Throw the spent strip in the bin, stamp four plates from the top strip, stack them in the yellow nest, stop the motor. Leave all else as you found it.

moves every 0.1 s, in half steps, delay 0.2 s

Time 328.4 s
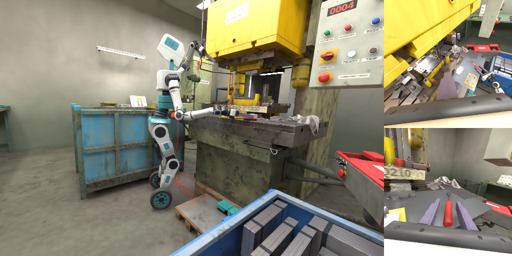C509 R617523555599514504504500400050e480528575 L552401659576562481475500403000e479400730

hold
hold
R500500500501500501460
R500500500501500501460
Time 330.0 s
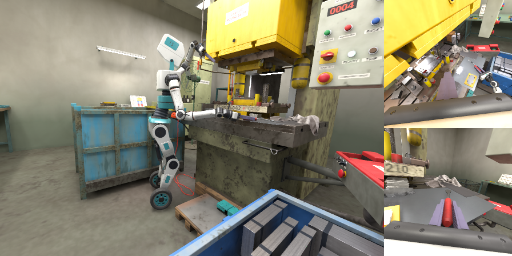C509 R620526555599514504504500400023e482527574 L552401659576562481475500403000e479400730

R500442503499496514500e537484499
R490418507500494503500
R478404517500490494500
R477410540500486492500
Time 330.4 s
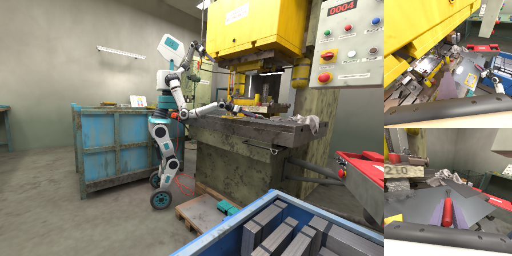C509 R621518556595530505506500400024e490524576 L552401659576562481475500403000e479400730

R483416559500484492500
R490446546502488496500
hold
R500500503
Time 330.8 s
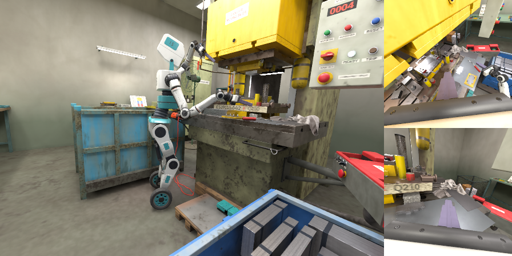C509 R616498564596525514514500401000e492523574 L552401659576562481475500403000e479400730

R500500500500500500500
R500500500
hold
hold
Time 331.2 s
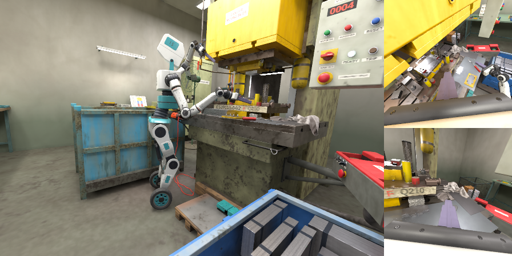C509 R616496566596525516516500401000e492522573 L552401659576562481475500403000e479400730

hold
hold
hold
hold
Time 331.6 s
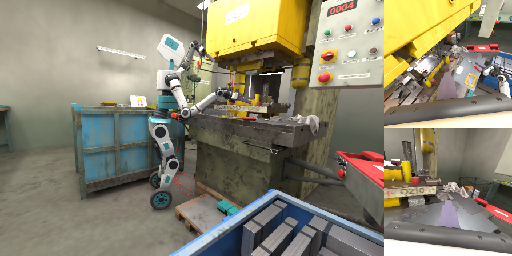C509 R616496566596525516516500401000e493522573 L552401659576562481475500403000e479400730

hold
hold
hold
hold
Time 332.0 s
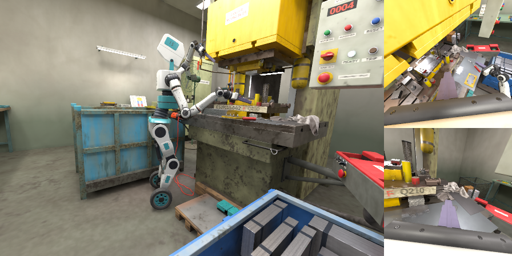C509 R616496566596525516516500401000e492522573 L552401659576562481475500403000e479400730

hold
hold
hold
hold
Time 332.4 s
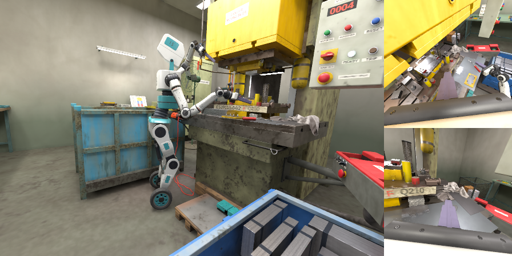C509 R616496566596525516516500401000e492522573 L552401659576562481475500403000e479400730

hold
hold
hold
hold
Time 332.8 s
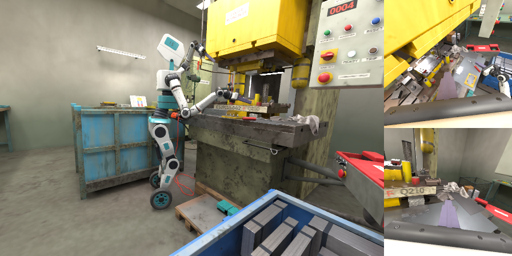C509 R616496566596525516516500401000e492522573 L552401659576562481475500403000e479400730

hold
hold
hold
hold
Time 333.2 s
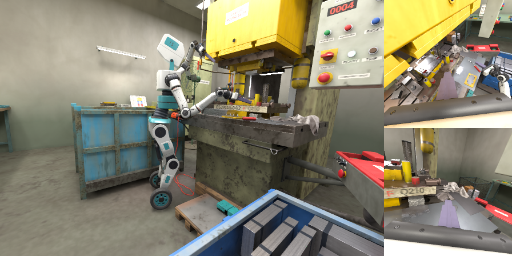C509 R616496566596525516516500401000e492522573 L552401659576562481475500403000e479400730

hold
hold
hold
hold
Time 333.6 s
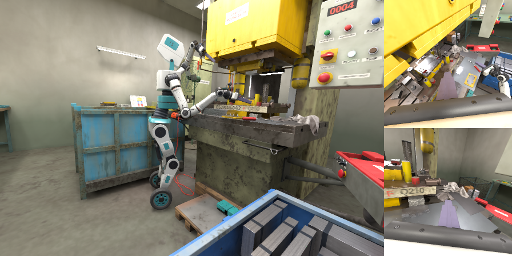C509 R616496566596525516516500401000e492522573 L552401659576562481475500403000e479400730

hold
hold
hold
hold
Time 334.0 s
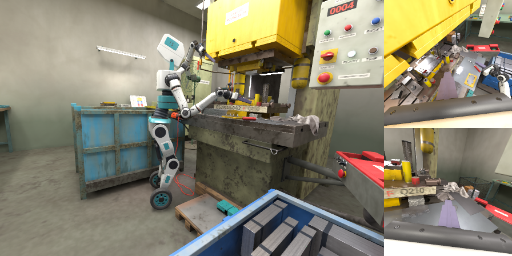C509 R616496566596525516516500401000e492522573 L552401659576562481475500403000e479400730

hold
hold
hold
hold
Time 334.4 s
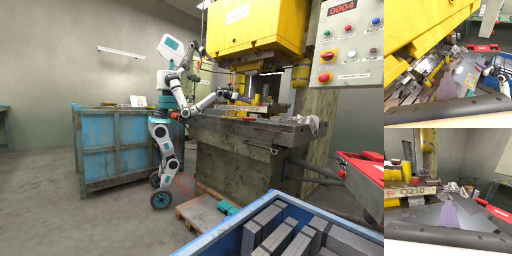C509 R616496566596525516516500401000e492522573 L552401659576562481475500403000e479400730

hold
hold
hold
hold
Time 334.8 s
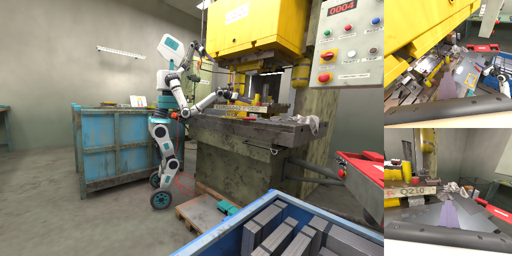C509 R616496566596525516516500401000e492522573 L552401659576562481475500403000e479400730

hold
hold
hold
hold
